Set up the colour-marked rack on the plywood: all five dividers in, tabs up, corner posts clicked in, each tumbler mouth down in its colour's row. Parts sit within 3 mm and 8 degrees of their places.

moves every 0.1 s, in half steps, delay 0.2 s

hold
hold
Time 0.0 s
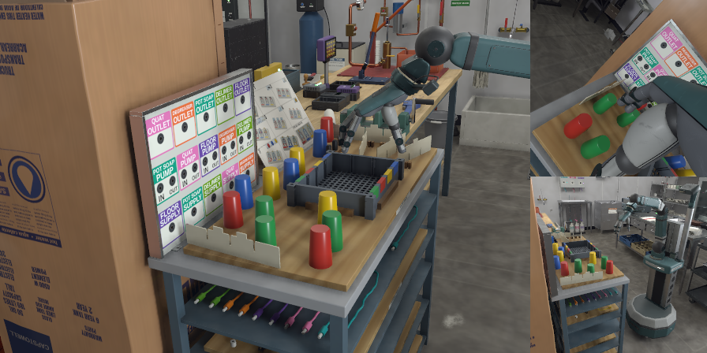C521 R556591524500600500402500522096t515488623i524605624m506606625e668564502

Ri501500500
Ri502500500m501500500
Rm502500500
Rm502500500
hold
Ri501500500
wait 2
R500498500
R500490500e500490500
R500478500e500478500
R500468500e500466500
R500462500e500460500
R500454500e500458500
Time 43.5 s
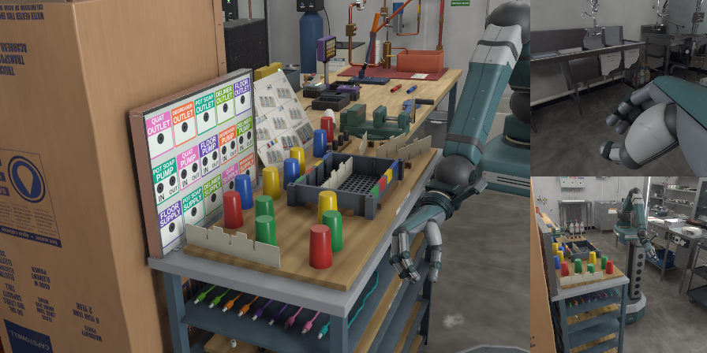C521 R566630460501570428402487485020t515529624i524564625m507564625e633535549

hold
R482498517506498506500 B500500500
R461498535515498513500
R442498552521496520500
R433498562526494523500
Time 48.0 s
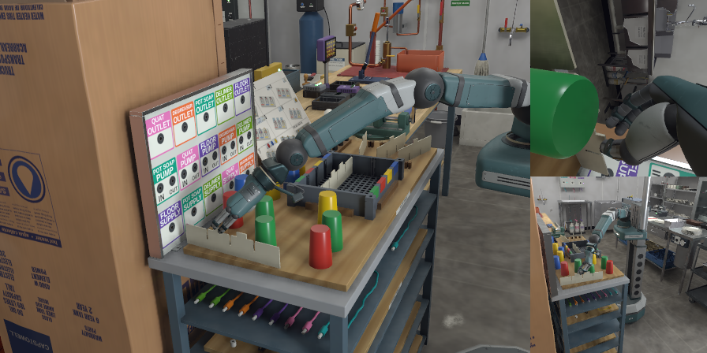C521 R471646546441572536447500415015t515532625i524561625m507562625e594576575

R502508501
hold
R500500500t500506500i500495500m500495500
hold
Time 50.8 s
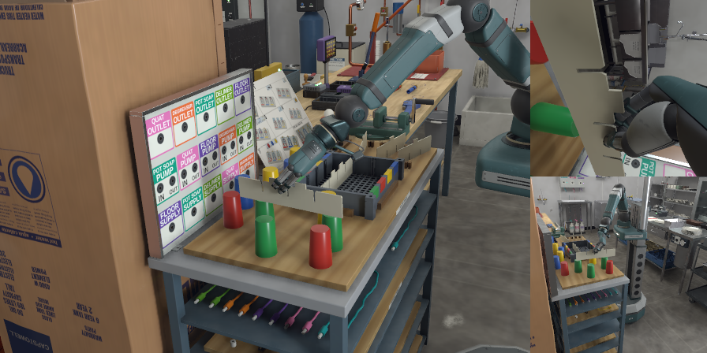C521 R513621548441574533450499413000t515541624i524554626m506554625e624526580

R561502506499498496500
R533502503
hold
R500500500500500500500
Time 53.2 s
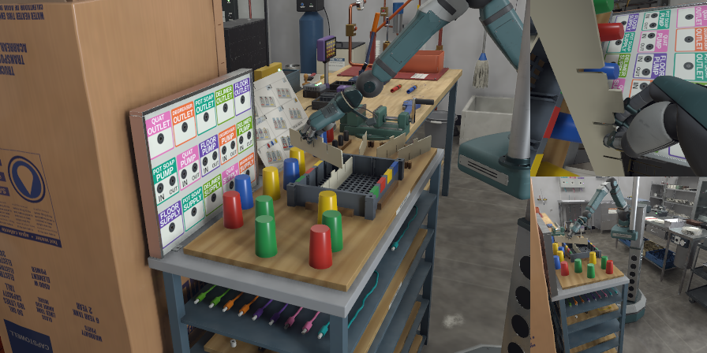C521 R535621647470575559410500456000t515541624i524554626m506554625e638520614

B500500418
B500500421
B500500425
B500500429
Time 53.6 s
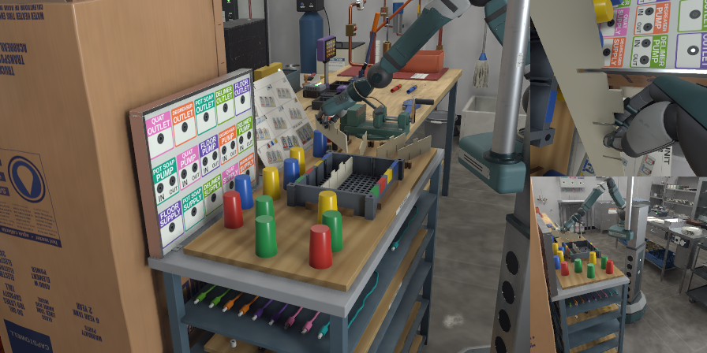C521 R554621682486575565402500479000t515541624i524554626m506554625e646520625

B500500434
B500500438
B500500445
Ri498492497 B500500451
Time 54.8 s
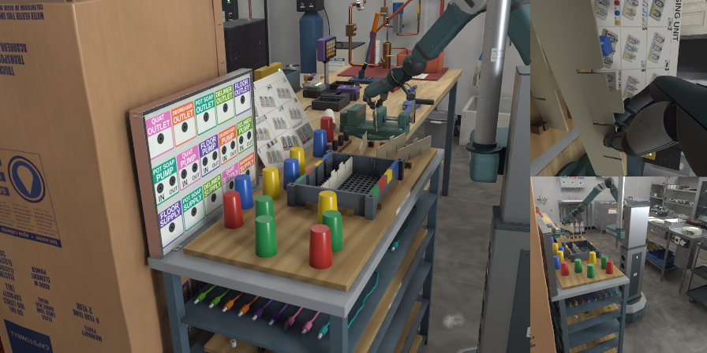C521 R596621723510575566401500515000t515541624i523553626m506554625e662520637

B498500499
B492500498
B484500495
B476500493
B469500490
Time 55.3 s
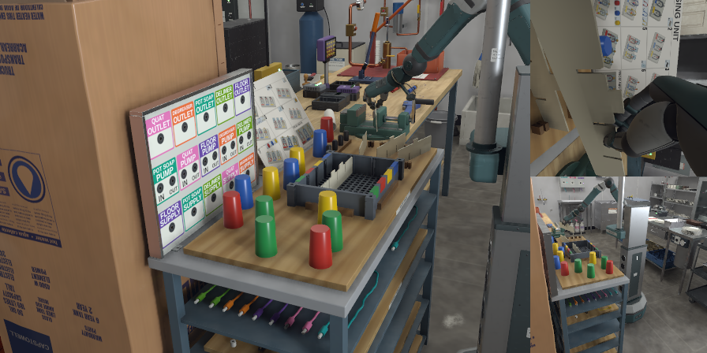C521 R596621722510575565401499515000t515541624i523553626m506554625e661520634

B462500488
B455501486
B449501485
B443501485
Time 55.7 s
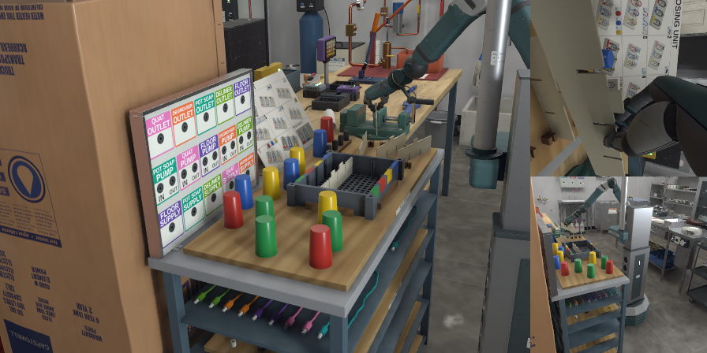C521 R595621710512575565402500518000t515541624i523553626m506554625e657520620

B439501484
B435501482
B432501481
B430501481
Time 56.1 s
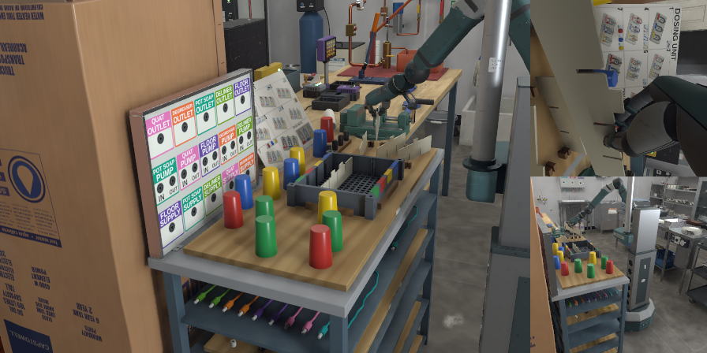C521 R592621691515575564403500523000t515541624i523553626m506554625e650520597

B428502480
B428502480
R502500501 B429501482
R500500500 B431501483
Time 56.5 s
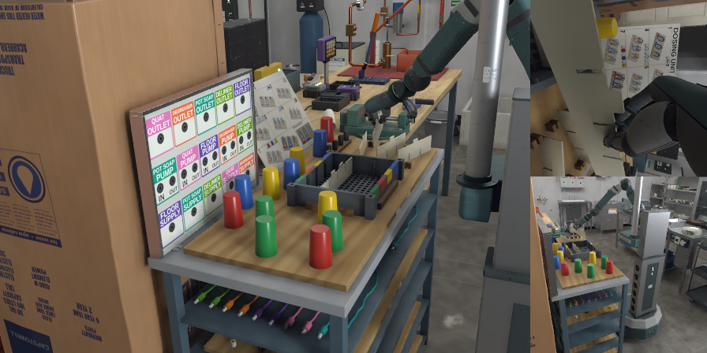C521 R588621668519575564404500529000t515541624i523553626m506554625e640520570

B432501481
B435501481
B439501483
B444501484
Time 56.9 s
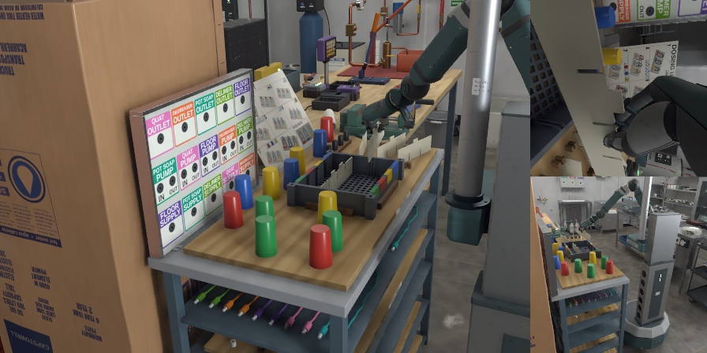C521 R582621645522575562406500534000t515541624i523553626m506554625e628520545

B450501487
B456501489
B462501490
B469501492
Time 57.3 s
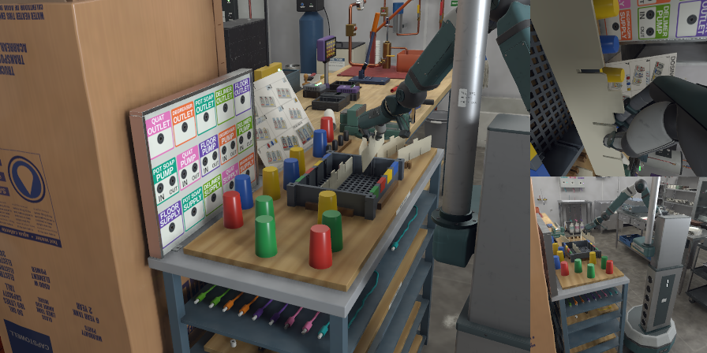C521 R577621628525575561408500539000t515541624i523553626m506554625e619520527

B477500495
B485500498
B493500498
hold
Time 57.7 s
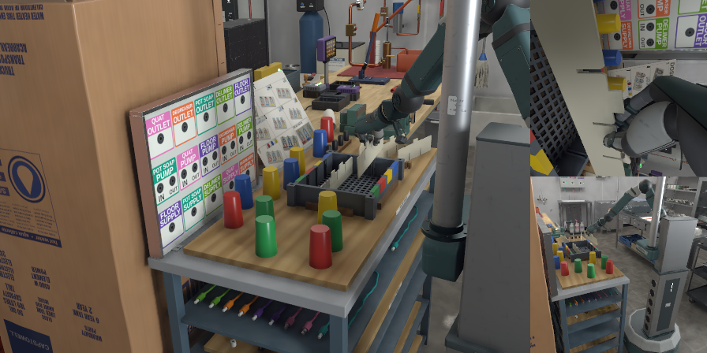C521 R573621619527575561409500541000t515541624i523553626m506554625e614520518

hold
hold
R499498497500500500500
hold
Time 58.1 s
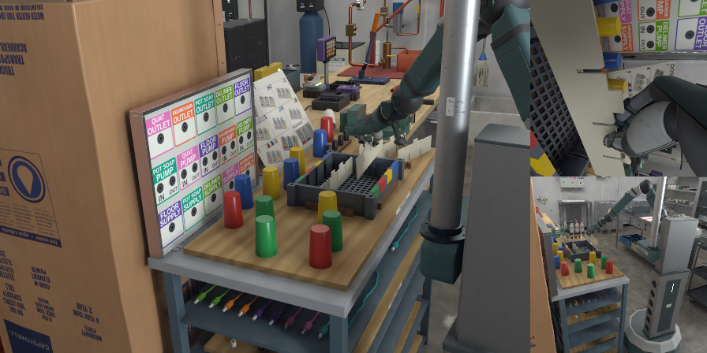C521 R573621618527575561409500541000t515541624i523553626m506554625e614520518

R500500500
hold
hold
R492500523503502503500
R484504547504504508500
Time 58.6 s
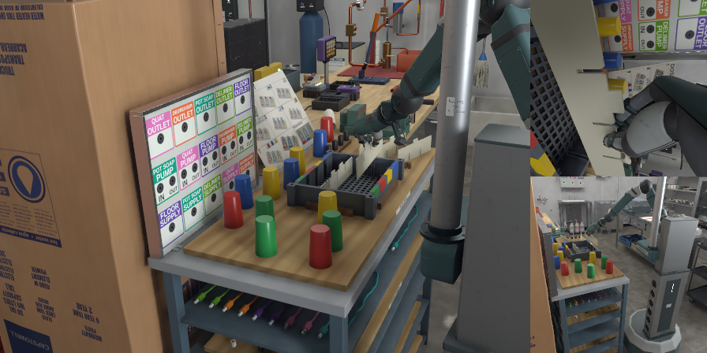C521 R573621618527575561409500541000t515541624i523553626m506554625e614520518

R480524561505506510500
R480544561505506510500
R489550539
R495548515
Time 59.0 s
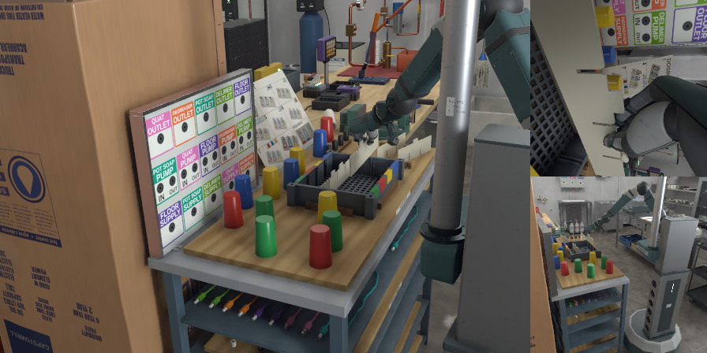C521 R570625628525575562410494544000t515541624i523553626m506554625e610527527

R499528502502500501500
hold
hold
hold
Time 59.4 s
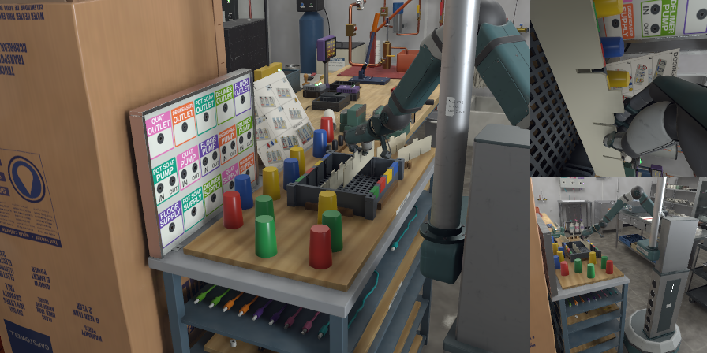C521 R569633632524574563411492545000t515541624i523553626m506554625e609531532

R500504500
R500510500501502503500
R501512498
R501512498
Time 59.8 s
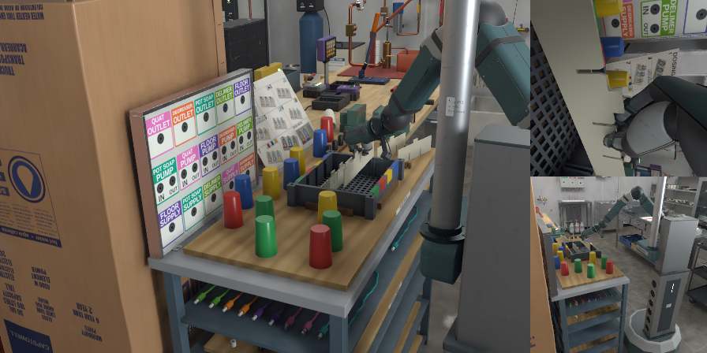C521 R569633632524574563411491545000t515541624i523553626m506554625e608532532

R501508503
R503502505
R503500503
R500502500
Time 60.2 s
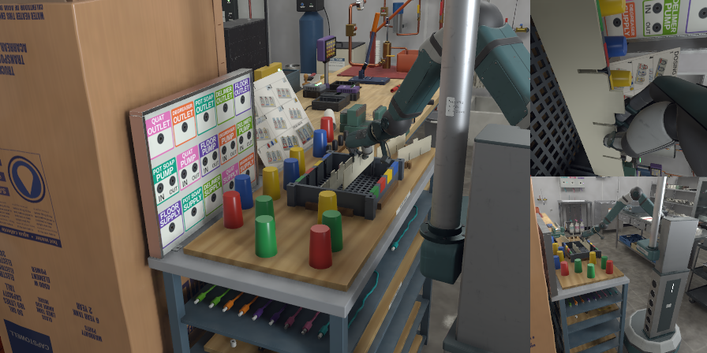C521 R569635632524574563411490545000t515541624i523553626m506554625e608533533

hold
R499504497
R499508497
R499512497
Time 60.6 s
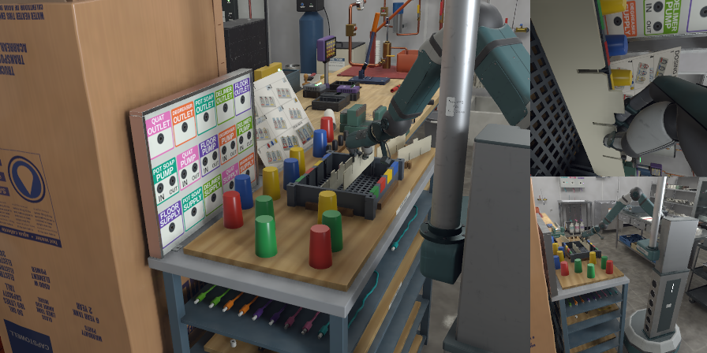C521 R569636633524574563411490545000t515541624i523553626m506554625e608533533

R500510500
hold
R501498498
hold
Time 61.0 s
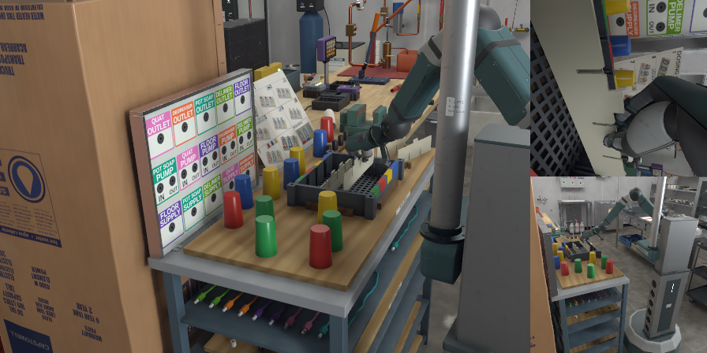C521 R569638632524574563411490545000t515541624i523553626m506554625e607534534

R500502500
R500520500
R500538500498500499500
R498546499
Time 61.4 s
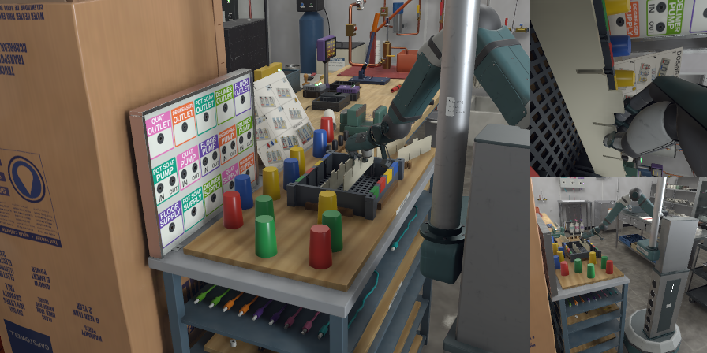C521 R569639632524574563411490545000t515541624i523553626m506554625e607535535

R499542497
R501530498
R501518498
R501510498
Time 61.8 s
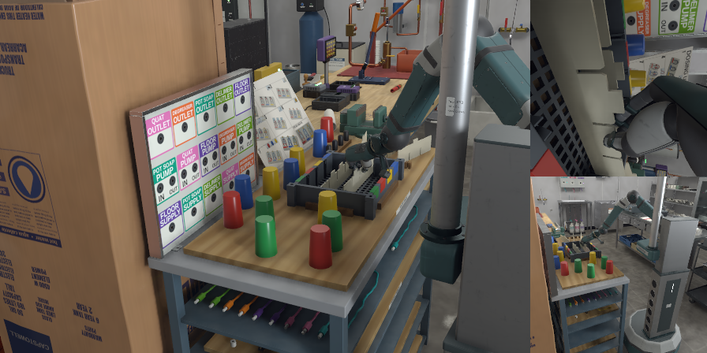C521 R569648632524575562411491545000t515541624i523553626m506554625e605540539

hold
R500500500
R500500500
Rt501509497i499494498m500497499
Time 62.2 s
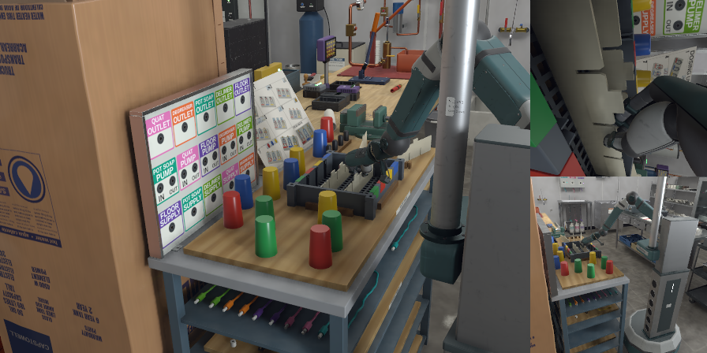C521 R569649632524574562411491545000t515541624i523553626m506554625e605541539

Rt500503499i500498499m500499499
Rt500499500i500501500m500501500
Rt500497500i500503500m500503500
Rt500495500i500505500m500505500
Rt501494500i500506500m500506500
Ri500504500m500503500
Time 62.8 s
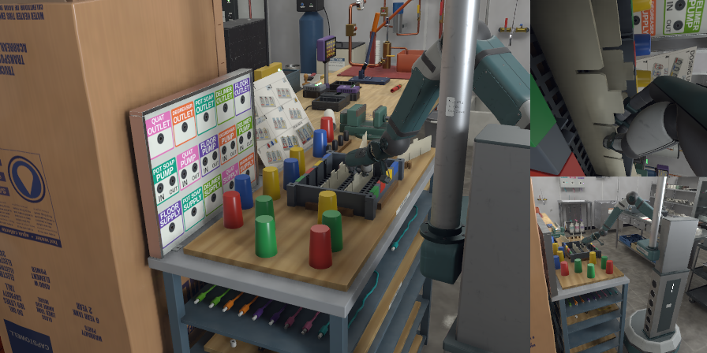C521 R569649632524574562411491545002t514539625i524555626m506556625e605541539

hold
R500494500
R500472500
R501444503
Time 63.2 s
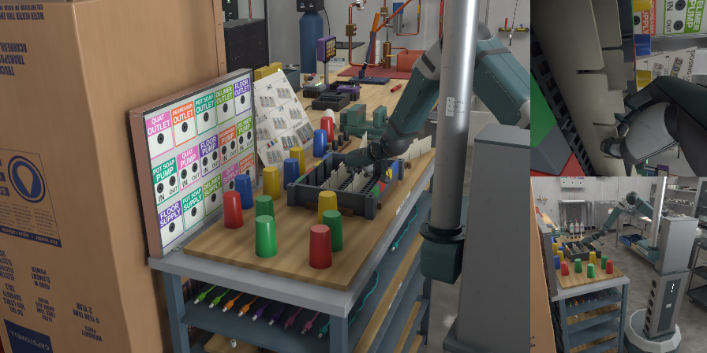C521 R569649632524575562411491545012t515533624i524560626m506561625e605541539

R502422513498502499500
R502418532496504501500t500496500i500504500m500504500
R504438565494508500500
R506466595489510501500
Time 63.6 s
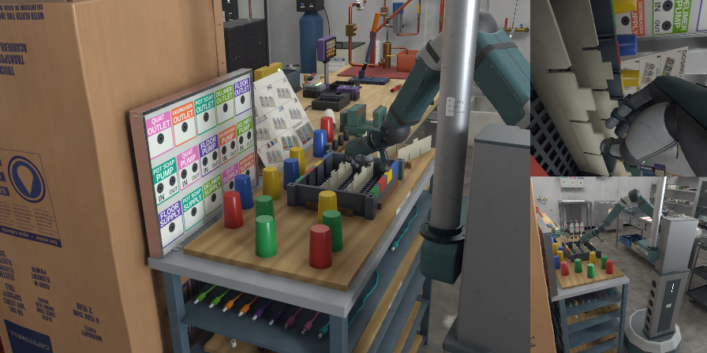C521 R569637634525575561412491546013t515533624i524560626m506561625e608534534

R506488608487510500500t500499500
R507496610487510500500
R506498608489510501500
R507500604489510501500
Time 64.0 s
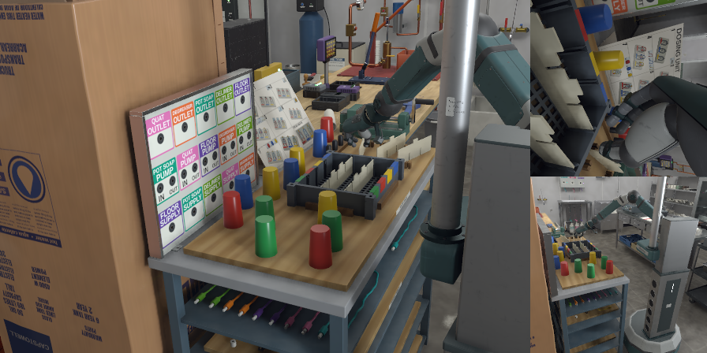C521 R570630654529580553415496553020t515529624i524564626m506565625e608545544

R506500589491508501500
R503500566496506501500
R503500535
hold
